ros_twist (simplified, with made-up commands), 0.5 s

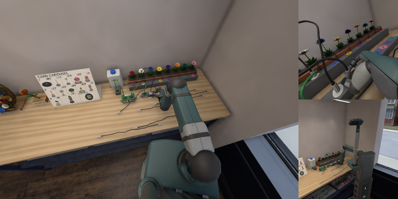R 657 241 50, 49 78 -40, 85 -52 2, 1, tips 19 35 105, 18 57 108, 7 45 63. Base. Head 10 57. Camera 8 185 894, 53 9 -84, 17 -99 0

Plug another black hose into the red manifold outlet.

twist: {linear: {x: -0.004, y: 0.002, z: -0.025}, angular: {x: 0.00, y: 0.00, z: 0.00}}
gripper: {position: 0.000}
thumb: {thumb_x: 0.000, thumb_y: 0.002, thumb_z: -0.001}
index: {index_x: 0.000, index_y: 0.000, index_z: 0.000}
middle: {middle_x: 0.000, middle_y: 0.000, middle_z: 0.000}
cmd_vel: {linear: {x: 0.000, y: 0.000}, angular: {z: 0.000}}
head: {pan: 0.00, tilt: 0.00}
